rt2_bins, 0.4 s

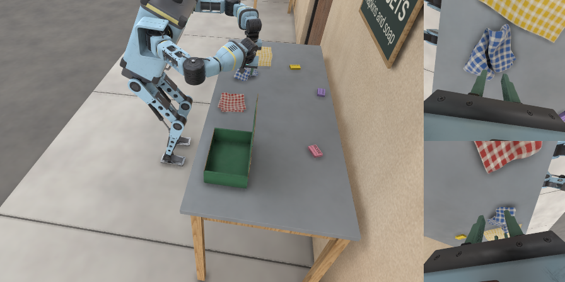R 535 -185 138, 1 43 -90, -100 2 0, 43. L 545 -3 112, 0 0 -100, 98 18 0, 32. Base. Camera 554 -1558 973, -11 69 -71, 99 15 0

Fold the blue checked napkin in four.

0 128 128 128 128 128 128 156 145 126 102 128 127 185 196 128 128 128
